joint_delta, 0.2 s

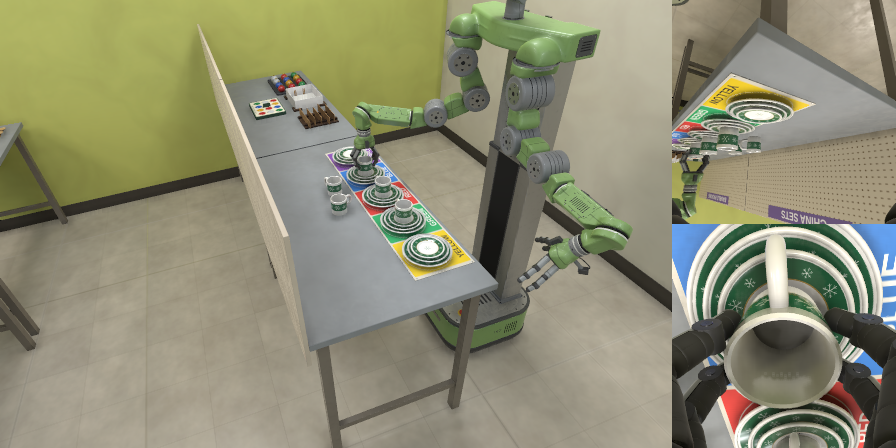R joints 27 -25 78 45 139 121 -65, 430 -376 897, 0 0 -100, -100 6 0, 55, tips 19 -36 146, 18 35 146, -18 36 146, -18 -37 147. L joints 81 1 73 17 139 165 -109, 259 541 973, 41 -53 -74, 79 61 0, 126, tips 19 101 127, 18 -102 129, -18 -102 128, -18 102 129. Torso joints 783. Base. Camera 1071 1282 1919, -22 -76 -61, -94 33 -7

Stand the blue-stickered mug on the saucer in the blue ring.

R500502499498500500501506t500496500i500504500m500504500r500496500 L500500500501500500500500t500500500i500500499m500500499r500501499 B500500500
